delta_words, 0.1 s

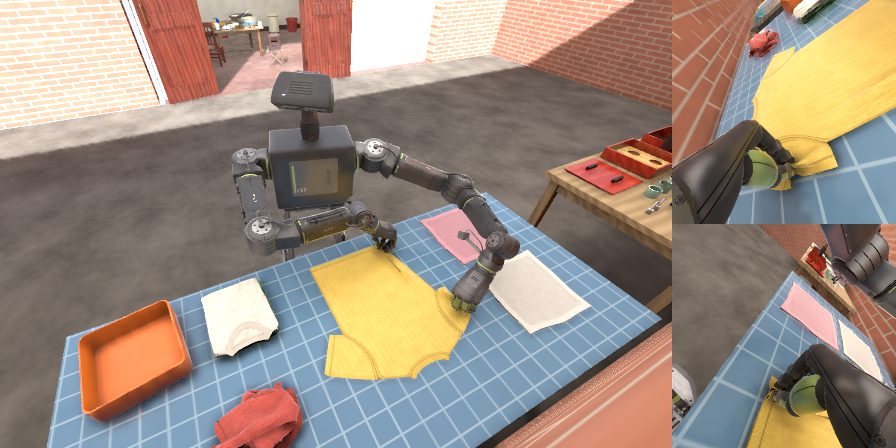R 167 810 765, 2 100 1, 94 -2 35, 0, tips 14 36 125, 20 50 125, 4 50 126, -13 47 122, -28 49 109. L 368 804 522, 2 100 2, 76 -3 65, 0, tips 15 -38 126, 22 -51 126, 5 -52 126, -12 -47 122, -27 -49 110. Base. Camera 1607, 0 68 74, 100 0 0

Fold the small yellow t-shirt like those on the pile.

R left 2 up 5 near 1 tipaway 1 cw 1 tipright 2t505534484i500483492m501490495r500500500l500500500 L left 9 up 13 near 5 tipaway 1 cw 1 tipright 1t504463482i497520491m500511495r500500500l500500500
